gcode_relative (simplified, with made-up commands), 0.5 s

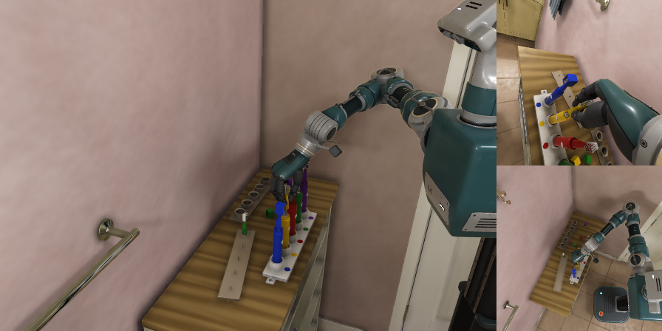R 403 -232 1067, 0 1 -100, 89 45 0, 5, tips 16 38 124, 24 59 125, 5 57 125, -10 43 56, -22 41 51. Base. Camera 489 792 1703, 2 -89 -46, -100 -3 1

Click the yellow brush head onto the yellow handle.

G91 G1 X-0.8 Y-2.6 Z-4.0 A0.6 B-1.7 C5.2 S0.0
